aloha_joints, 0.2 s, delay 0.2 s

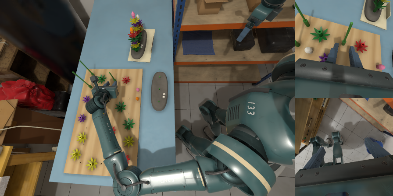R joints -8 121 35 124 -51 91 -133, 306 -282 200, 0 0 -100, 0 -100 0, 110. L joints 78 60 -77 78 -69 47 -36, 626 307 61, 55 -53 -65, -69 -73 0, 30. Torso joints 230. Base. Camera 234 335 681, 30 -17 -94, -68 -73 -9
[1.357, 1.048, -1.347, 1.368, -1.212, 0.827, -0.635, 0.27, -0.139, 2.110, 0.607, 2.173, -0.890, 1.587, -2.326, 1.00, 0.230, 0.000, 0.000, 0.000]

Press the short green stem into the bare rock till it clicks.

[1.341, 0.949, -1.393, 1.280, -1.210, 0.766, -0.657, 0.27, -0.140, 2.109, 0.606, 2.174, -0.892, 1.586, -2.325, 1.00, 0.231, 0.000, 0.000, 0.000]
